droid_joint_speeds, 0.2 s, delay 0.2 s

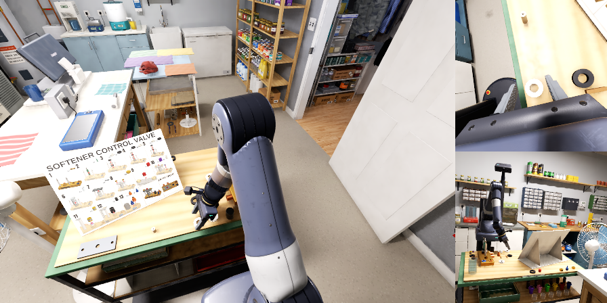R joints -8 44 108 51 37 50, 411 157 54, -3 47 -88, 100 6 -1, 59. Torso joints 578. Base. Camera 22 133 759, 71 -19 -68, -25 -97 0

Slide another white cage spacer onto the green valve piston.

[0.05, 0.17, -0.02, 0.14, -0.08, -0.23, 0.46, 0.000, 0.000, 0.000, 0.00]
